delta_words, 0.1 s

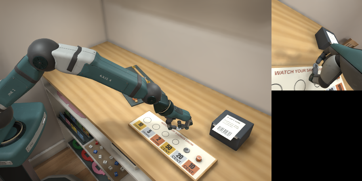R 139 650 589, 0 100 0, 100 0 1, 7, tips 17 31 106, 18 61 108, 7 44 66. Camera 694, -3 60 80, 100 6 0

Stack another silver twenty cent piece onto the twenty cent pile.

R right 11 down 5 near 49 cw 4 close 3t500501499i500498499m500500500
